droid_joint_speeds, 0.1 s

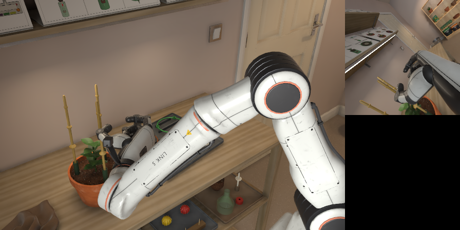R joints -45 22 116 126 -108 79, 628 170 336, 99 -14 -6, -13 -99 4, 28, tips 23 32 155, 23 101 157, 9 62 106, -14 57 94, -30 55 85. Torso joints 526. Camera -91 653 887, 61 -60 -52, -70 -71 1

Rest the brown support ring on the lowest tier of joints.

[0.31, -0.37, 0.36, -0.55, 0.93, -0.96, 0.80, 0.000, 0.000, 0.000, 0.000, 0.000, 0.000, 0.000, 0.000, 0.000, 0.000, 0.000, 0.000, 0.000, 0.000, 0.000, 0.000]
